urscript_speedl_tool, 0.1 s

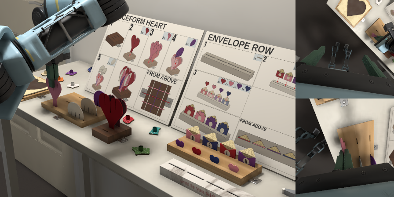R -302 505 1378, 0 100 -1, 73 1 68, 2. L -518 271 1397, 0 100 0, 95 0 -30, 110. Base. Camera 1400, 0 38 93, 100 1 0

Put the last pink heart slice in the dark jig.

speedl(in_tool([-0.007, 0.004, -0.125, 0.00, 0.00, 0.00]), a=5) # right
rq_move(254) # right
speedl(in_tool([0.000, 0.000, 0.000, 0.00, 0.00, 0.00]), a=5) # left
rq_move(0) # left
set_base([0.000, 0.000, 0.00])
